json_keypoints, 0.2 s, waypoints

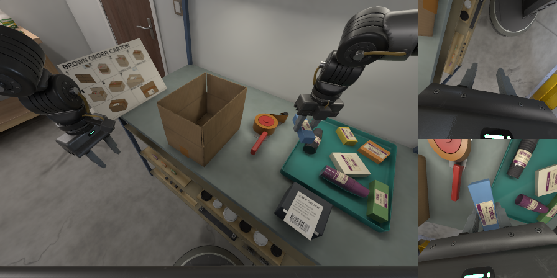R 516 -325 1033, 0 0 -100, -9 -100 0, 34. L 399 297 1032, -5 -9 -99, -91 42 1, 44. Base. Head 0 49. Camera 128 0 1428, 65 0 -76, 0 -100 0
{"right": {"points": [516.2, -324.8, 1153.3, 518.5, -298.3, 1033.2, 513.4, -351.9, 1033.3]}, "left": {"points": [404.5, 308.2, 1151.5, 369.5, 310.4, 1032.4, 427.5, 283.8, 1032.0]}, "base": [0.0, 0.0, 0.000], "head": [-0.001, 0.861]}

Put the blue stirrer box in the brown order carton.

{"right": {"points": [545.4, -290.2, 1191.0, 542.8, -268.6, 1070.9, 547.7, -313.0, 1071.1]}, "left": {"points": [404.1, 307.8, 1151.7, 369.2, 310.0, 1032.6, 427.2, 283.4, 1032.2]}}
